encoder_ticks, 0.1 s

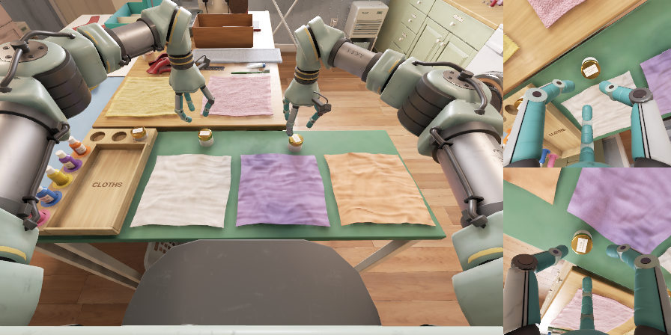R joints 88 19 -86 63 -130 113 97, 622 -140 109, 0 0 -100, 0 100 0, 65, tips 0 -40 147, 36 21 147, -35 20 146. L joints 96 19 -99 54 -115 106 -89, 646 171 136, 0 0 -100, 0 -100 0, 43, tips 0 29 147, 26 -15 147, -26 -15 146. Torso joints 325. Base. Head 0 52. Camera 103 -4 553, 62 0 -79, 0 -100 0
3050,2265,1072,2762,565,3330,3151,65,0,-40,147,36,21,147,-35,20,146,3142,2262,919,2660,745,3251,1032,43,0,29,147,26,-15,147,-26,-15,146,325,0,0,2048,2048,2635

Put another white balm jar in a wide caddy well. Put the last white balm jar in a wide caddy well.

3051,2262,1071,2761,564,3331,3151,65,0,-40,147,36,21,147,-36,20,147,3141,2265,919,2660,746,3250,1031,43,0,29,147,26,-15,147,-26,-15,146,325,-2,-24,2045,2048,2635
